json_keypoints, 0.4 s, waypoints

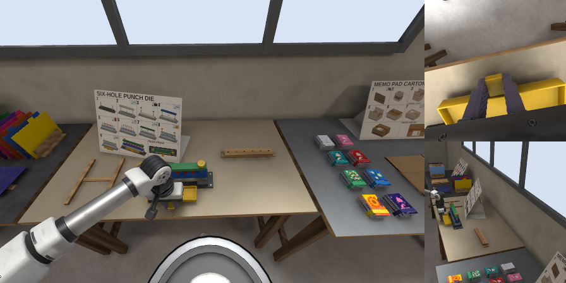R 510 142 28, 0 0 -100, -1 100 0, 23. Base. Camera 251 -2 613, 71 -2 -71, -3 -100 0
{"arm": {"points": [510.0, 142.5, 148.2, 510.4, 120.9, 28.2, 510.0, 163.9, 28.2]}, "base": [0.0, 0.0, 0.000]}

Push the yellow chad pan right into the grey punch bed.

{"arm": {"points": [525.4, 143.2, 144.1, 526.7, 131.8, 24.2, 526.6, 152.0, 24.0]}, "base": [0.1, 0.0, 0.000]}
